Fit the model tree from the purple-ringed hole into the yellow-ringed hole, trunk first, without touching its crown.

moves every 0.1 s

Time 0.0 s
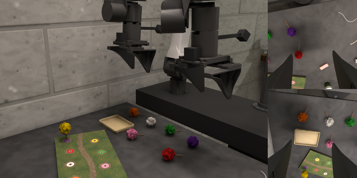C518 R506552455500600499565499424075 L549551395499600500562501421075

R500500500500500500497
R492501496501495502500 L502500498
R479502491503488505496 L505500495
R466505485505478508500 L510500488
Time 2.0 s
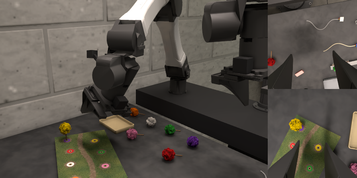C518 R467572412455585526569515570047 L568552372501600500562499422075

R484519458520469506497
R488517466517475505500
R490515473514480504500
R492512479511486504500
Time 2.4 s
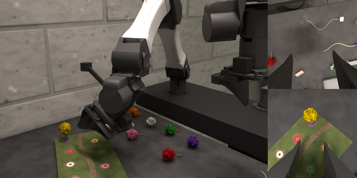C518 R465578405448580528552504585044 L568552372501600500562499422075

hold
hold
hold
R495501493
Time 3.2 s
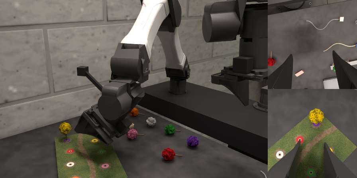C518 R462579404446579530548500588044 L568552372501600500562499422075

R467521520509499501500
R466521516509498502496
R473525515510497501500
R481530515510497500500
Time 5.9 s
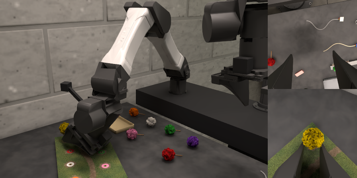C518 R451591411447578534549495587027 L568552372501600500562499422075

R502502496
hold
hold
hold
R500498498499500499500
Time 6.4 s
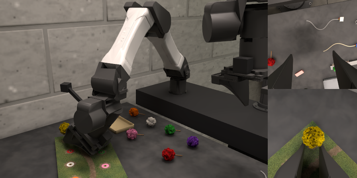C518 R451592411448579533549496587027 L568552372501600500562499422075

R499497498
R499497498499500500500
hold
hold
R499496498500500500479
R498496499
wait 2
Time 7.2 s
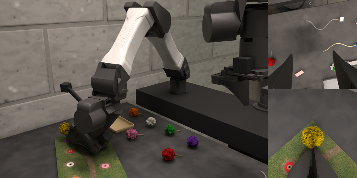C518 R451592411448579533549495587003 L568552372501600500562499422075

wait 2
R497494500500501503500
R496492501500502504500
R496492502500502505500
R496490502
R495483500498502506500
R494475498497503507500
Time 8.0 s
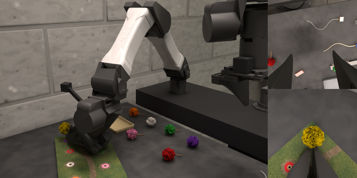C518 R451592411448579533549496587003 L568552372501600500562499422075

R493472497496503508500
R493469497495503508500
R493467497494504508500
R492465497494503509500
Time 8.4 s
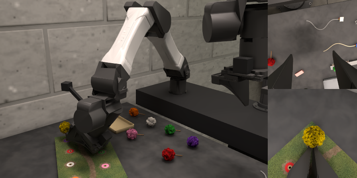C518 R451591411447578533550498586003 L568552372501600500562499422075

R492466496494503508500
hold
R496480498497502505500
R498488498498501502500
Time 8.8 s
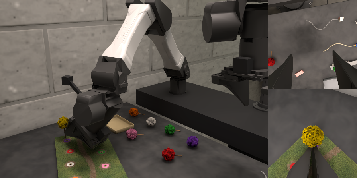C518 R450587411445578531552502586003 L568552372501600500562499422075

R498490498
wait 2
R508486494497491501500
R519482490496483501500
R533477491496482503500
R544472488495484506500
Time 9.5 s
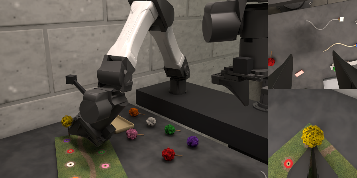C518 R455587413444578529545500589003 L568552372501600500562499422075

R544476482493488508500
R541485485493492507500
R531495492495496506500
R520501498
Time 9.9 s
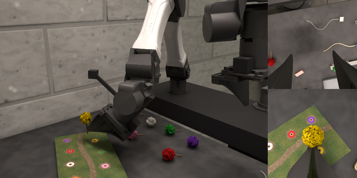C518 R468584408439577518533504594003 L568552372501600500562499422075

R510499500
R503496499
R499497500497502504500
R499500500499501502500
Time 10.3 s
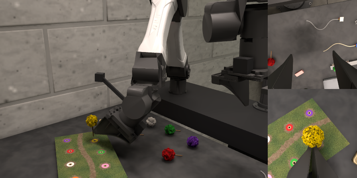C518 R471585408439577517533505594003 L568552372501600500562499422075

R500501501
R500501501501500501500
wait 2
R501508507505500501500
R501515512508500501500
R501519515510500501500
R502522517511500501500
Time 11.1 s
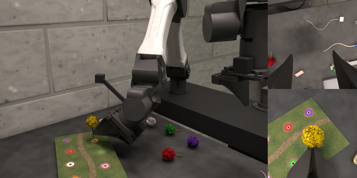C518 R471587409439577519533503594003 L568552372501600500562499422075

R502519515510500501500
hold
R499504505503500501500
R499499501501500501500
R499499500
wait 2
R497496499503497501500
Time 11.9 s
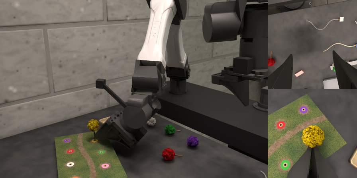C518 R471590411439576523533499594003 L568552372501600500562499422075

R496493498506494501500
R495493497
R496492498506494502500
R496493498
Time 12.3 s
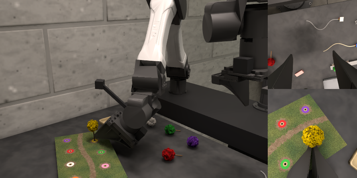C518 R471590411439576523530495595003 L568552372501600500562499422075

R497493499503497502500
R497495499501499502500
R498496499500500501500
R499496499
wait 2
R500499498499500499500
R501502498499500498500
R502507499500500497500
R503512500501500496500
R503514501502500496500
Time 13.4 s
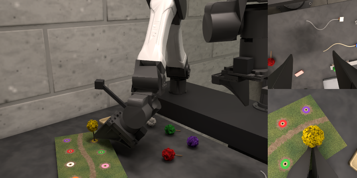C518 R471590410439576523529494596003 L568552372501600500562499422075

R503515502
R502515502
R502512501
R501506500501500498500
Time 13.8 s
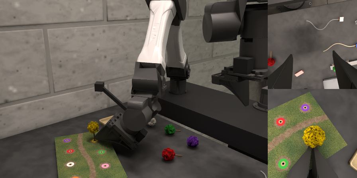C518 R471591411440576524529493595003 L568552372501600500562499422075

R500502499500500500500
R499501499
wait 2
R498503500503499500500
R497504502505498501500
R497506502507497501500
R498507503
R498506503507497501500
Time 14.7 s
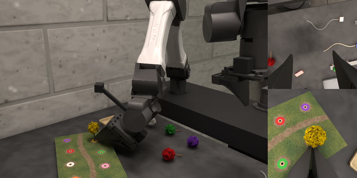C518 R471592411440576525528491596003 L568552372501600500562499422075

hold
R498502501503499501500
R499501500501499500500
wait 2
R499504500502499500500
R500508501504498499500
hold
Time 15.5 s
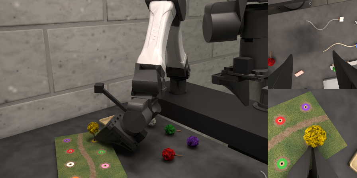C518 R471592411439576525527490596003 L568552372501600500562499422075

R500509501 L500497498
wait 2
R499505501502499500500
R499502500501500500500
R499501500500500500500
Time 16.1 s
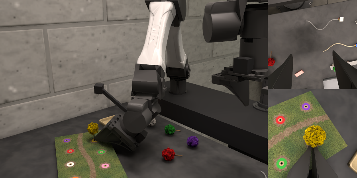C518 R471592411440576525526490596003 L568552372501600500562499422075

hold
hold
R499501500500500500523
hold
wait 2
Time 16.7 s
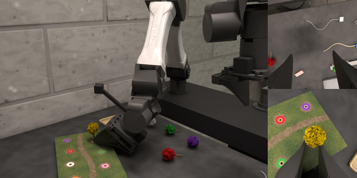C518 R471592411440576525526490596026 L568552372501600500562499422075

R500496496499499501500
R503488490497498502500
R507483484495496502500
R510480479495495502503
R515475474494493503508
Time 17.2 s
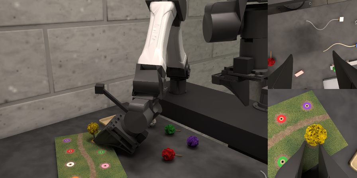C518 R472592410439576523525490596027 L568552372501600500562499422075

R519470470492492503500
R521467471492491503510
R523465474492491503500
R523465479492492503500
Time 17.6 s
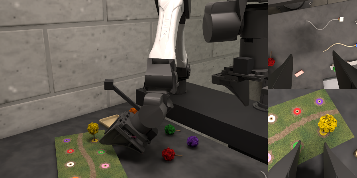C518 R478587403436576514517495598044 L568552372501600500562499422075

R521468485493493503500
R519473491495494502500
R515479497
R511485501499497501500
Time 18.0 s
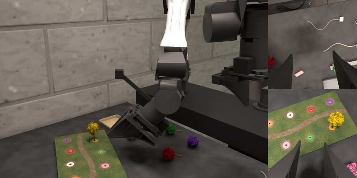C518 R483580398434575505510502599044 L568552372501600500562499422075

R507489503
hold
hold
hold
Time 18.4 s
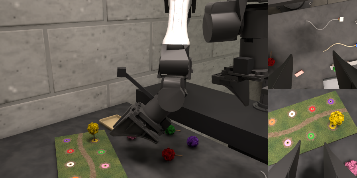C518 R484579397434575504509503600044 L568552372501600500562499422075

hold
hold
hold
hold
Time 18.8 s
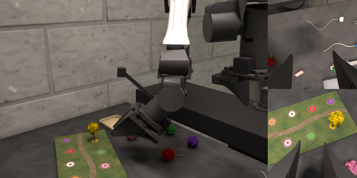C518 R484579397434575504509503600044 L568552372501600500562499422075

hold
hold
hold
hold
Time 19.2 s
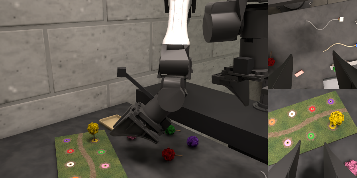C518 R484579397434575504509503600044 L568552372501600500562499422075

done
